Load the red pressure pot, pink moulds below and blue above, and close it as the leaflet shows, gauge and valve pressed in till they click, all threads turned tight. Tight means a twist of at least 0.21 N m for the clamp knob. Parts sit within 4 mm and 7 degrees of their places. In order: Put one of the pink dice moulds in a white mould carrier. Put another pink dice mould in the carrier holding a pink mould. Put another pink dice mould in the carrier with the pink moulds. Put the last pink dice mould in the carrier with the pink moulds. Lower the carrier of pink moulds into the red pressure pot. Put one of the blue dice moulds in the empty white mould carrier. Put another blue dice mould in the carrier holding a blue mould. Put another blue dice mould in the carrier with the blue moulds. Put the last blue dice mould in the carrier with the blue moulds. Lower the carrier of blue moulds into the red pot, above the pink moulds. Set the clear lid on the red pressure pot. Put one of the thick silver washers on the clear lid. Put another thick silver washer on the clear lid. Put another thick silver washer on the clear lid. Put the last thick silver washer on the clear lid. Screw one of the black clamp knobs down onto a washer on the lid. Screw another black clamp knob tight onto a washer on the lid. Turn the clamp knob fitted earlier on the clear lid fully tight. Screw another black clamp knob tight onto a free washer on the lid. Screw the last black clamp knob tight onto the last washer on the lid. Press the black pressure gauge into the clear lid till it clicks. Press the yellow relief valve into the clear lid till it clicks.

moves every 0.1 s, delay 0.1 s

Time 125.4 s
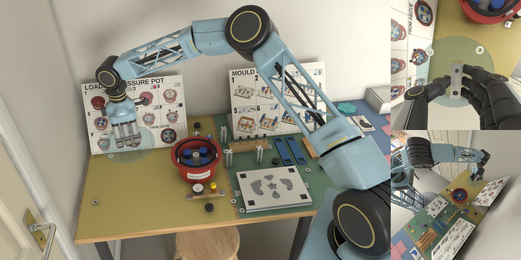C539 R429699484500600501530501404018t500479675i530520678m500520678r470520677e530590453

R573497500499505500500e558468505
R573497500499506499500e555469500
R572497500499506499500
R570498500499506499500
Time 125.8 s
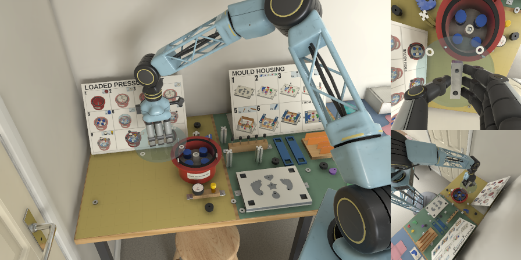C539 R462698483499600501521501402018t500479675i530520678m500520678r470520677e559572454

R567498500499505499500
R554498500499504499500
R540498500499503500500
R522498500
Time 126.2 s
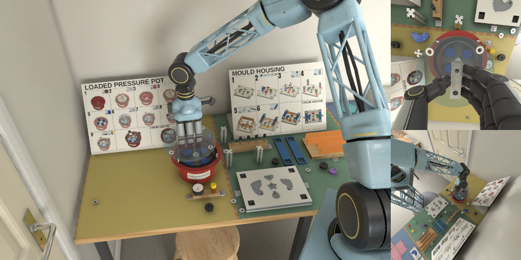C539 R485698483499600500515501401018t500479675i530520678m500520678r470520677e575563449

R508498500500501499500
hold
hold
R501502499
